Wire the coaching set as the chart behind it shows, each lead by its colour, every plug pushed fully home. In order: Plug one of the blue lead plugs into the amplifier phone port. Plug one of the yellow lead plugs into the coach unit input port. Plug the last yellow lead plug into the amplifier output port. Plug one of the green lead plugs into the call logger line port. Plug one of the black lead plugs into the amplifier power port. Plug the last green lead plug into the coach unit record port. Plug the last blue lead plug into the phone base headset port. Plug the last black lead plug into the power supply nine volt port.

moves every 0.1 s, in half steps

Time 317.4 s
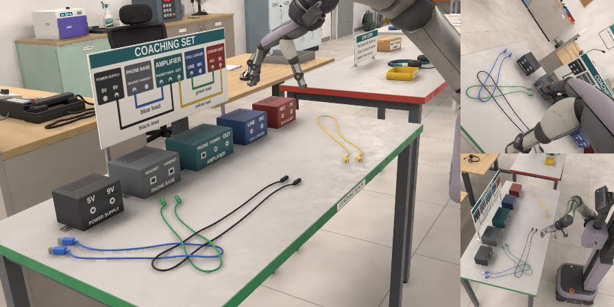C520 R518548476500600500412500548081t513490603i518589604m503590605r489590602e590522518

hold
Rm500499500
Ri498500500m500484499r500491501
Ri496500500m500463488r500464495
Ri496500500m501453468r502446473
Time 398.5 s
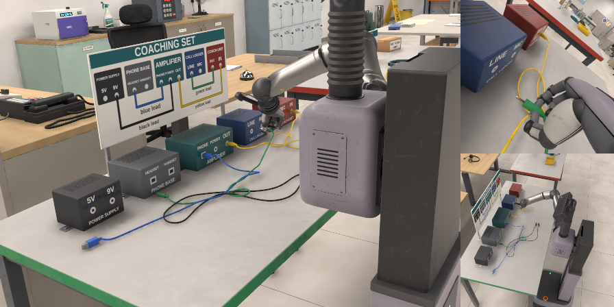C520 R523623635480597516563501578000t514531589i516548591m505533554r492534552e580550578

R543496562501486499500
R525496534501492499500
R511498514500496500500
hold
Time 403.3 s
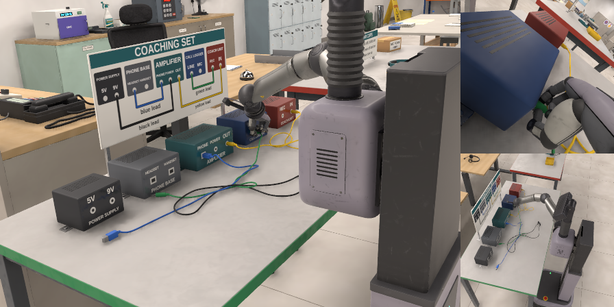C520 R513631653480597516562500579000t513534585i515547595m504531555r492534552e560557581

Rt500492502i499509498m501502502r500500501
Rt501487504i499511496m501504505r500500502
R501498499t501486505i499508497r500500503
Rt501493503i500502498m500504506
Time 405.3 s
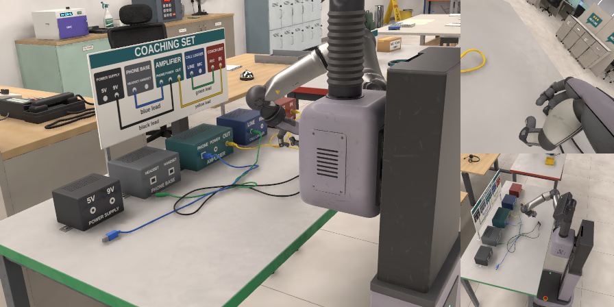C520 R540624598503596526599501486012t514522590i514557591m505537562r492534555e579548578

R544508375497578497500e521496493
R533506405497560497500
R520504437499540499500
R511502465
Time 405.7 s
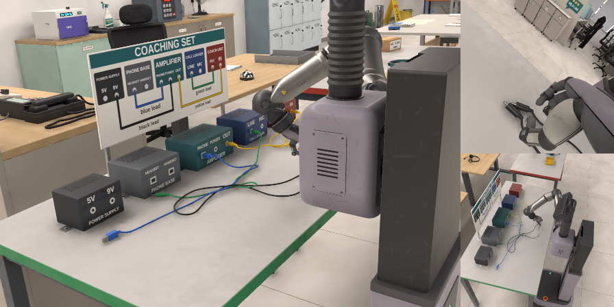C520 R547626581513597523587500451012t514522590i514557591m505537562r492534555e583548577

hold
hold
hold
hold
R499508501500502500500
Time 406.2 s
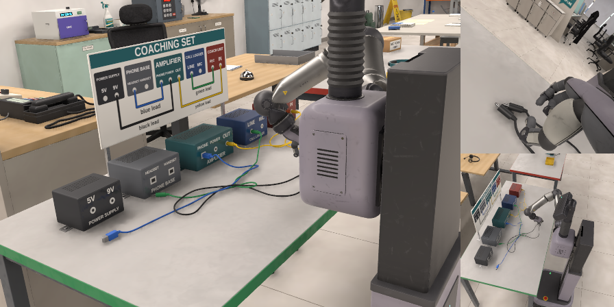C520 R548626579514597522585500447012t514522590i514557591m505537562r492534555e583548577

R497520503
R494536506500502500500
R493546507500502500500
R493548507500504500500
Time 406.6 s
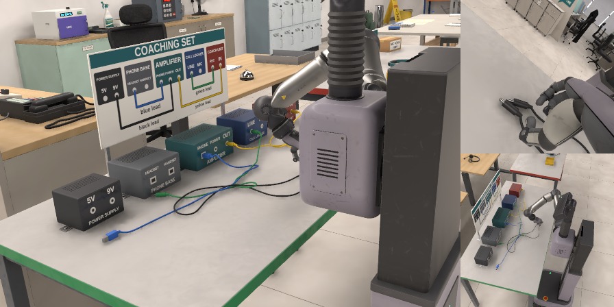C520 R547631580514597522584500446012t514522590i514557591m505537562r492534555e581550578

R494544506
R496532504500504500500
R497522503500508500500
R497510506500516500500
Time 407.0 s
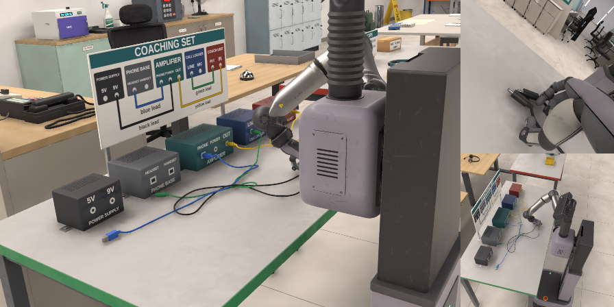C520 R546637581515597521583500444012t514522590i514557591m505537562r492534555e577552579

R494504508500528500500
R493500513500540500500
R490500515500552500500
R490500518501562501500
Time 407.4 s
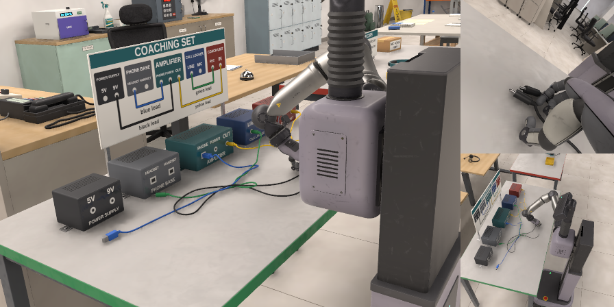C520 R545638583519597518570499429012t514522590i514557591m505537562r492534555e577553580

R490498518501566501500
R493498518500564500500
R494498517500560500500
R495500513500548500500
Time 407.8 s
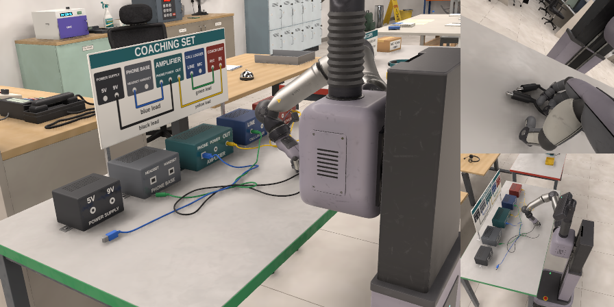C520 R544638586524597510540500408012t514522590i514557592m505537562r492534555e579555580

R497498508500534500500
hold
R499498501
hold
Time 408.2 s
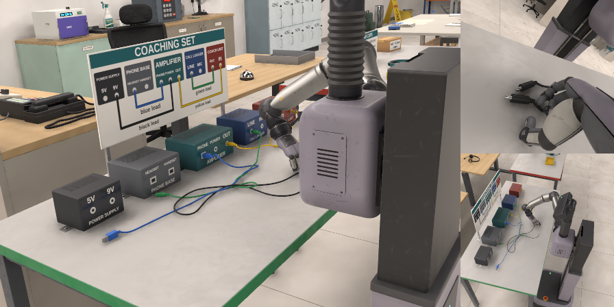C520 R544638587525597506526500403012t514522590i514557592m505537562r492534555e580557580

hold
hold
R500498497500496500500
R502498493501488499500
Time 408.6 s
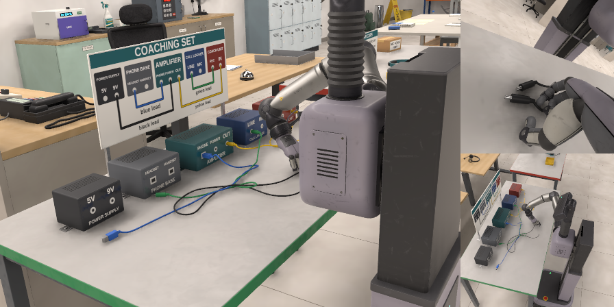C520 R544638587525597506526500404012t514522590i514557592m505537562r492534555e580557580

R506498489501478499500
R509498486500466500500
R512500489500458500500
R513500493500454500500
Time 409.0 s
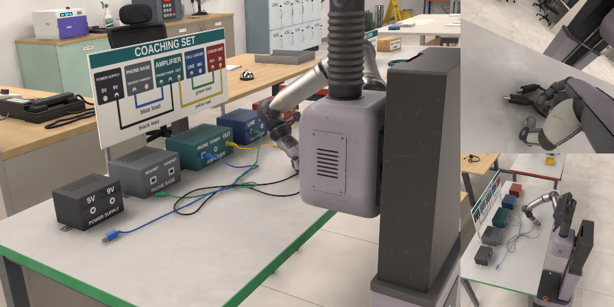C520 R545638586524597511542500409012t514522590i514557591m505537562r492534555e579555580

R514500500500456500500
R513498507500460500500
R510498513500470500500
R504498516500480500500
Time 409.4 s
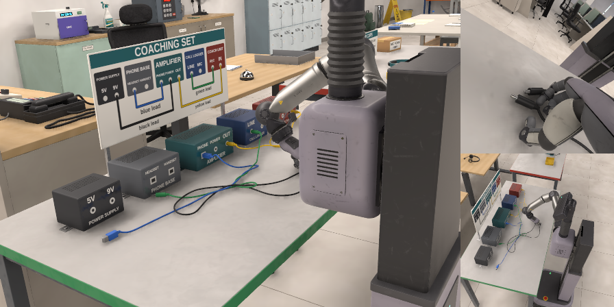C520 R547638587520597516561500421012t514522590i514557591m505537562r492534555e579554580

R498498516500492500500
R495498513500500500500
R496498510
R496498507500504500500
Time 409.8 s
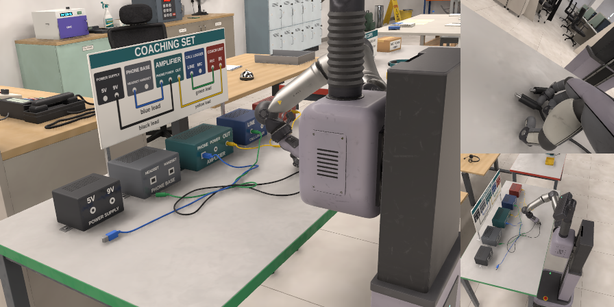C520 R547638589520597516564500423012t514522590i514557592m505537562r492534555e578554580

hold
hold
hold
R500500497503498500500
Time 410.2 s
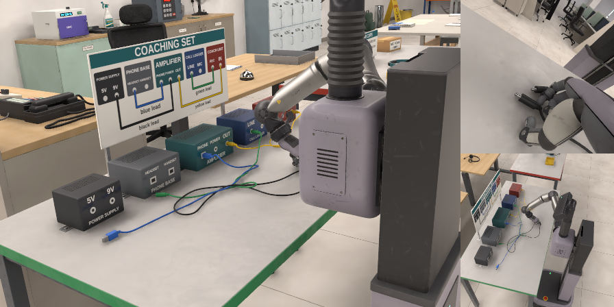C520 R547638590520597516563500422012t514522590i514557592m505537562r492534555e577554580

R502500496503494500500
R504500496500490500500
R506498494500486500500
R509500495500482500500
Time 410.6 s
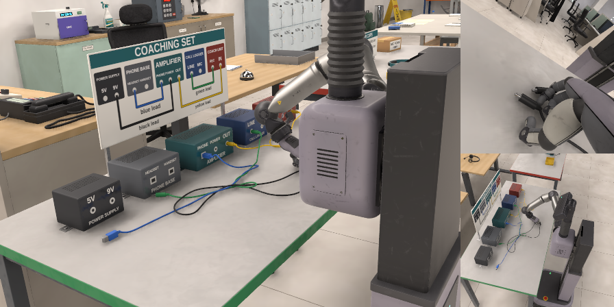C520 R547638589519597517566500425012t514522590i514557592m505537562r492534555e578554580

R510500496500480500500
R508502500500482500500
R508502503500486500500
hold
